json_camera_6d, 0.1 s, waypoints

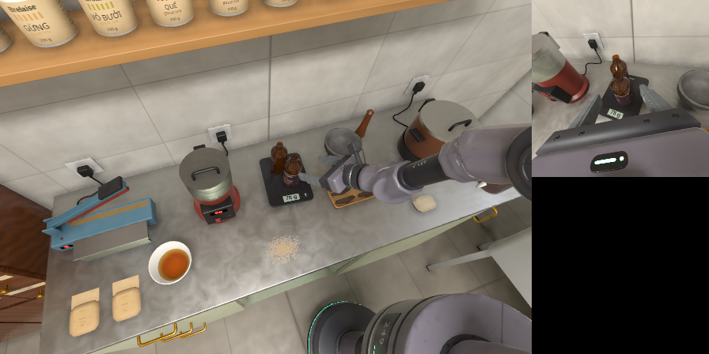R 147 -28 787, -53 -16 83, 73 -59 35, 82. Camera 864, 0 -50 -87
{"arm": {"position": [0.147, -0.028, 0.787], "rotation": [-0.438, -0.790, -0.429, 0.726, -0.592, 0.349], "gripper": 0.082}}

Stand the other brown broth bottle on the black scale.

{"done": true}
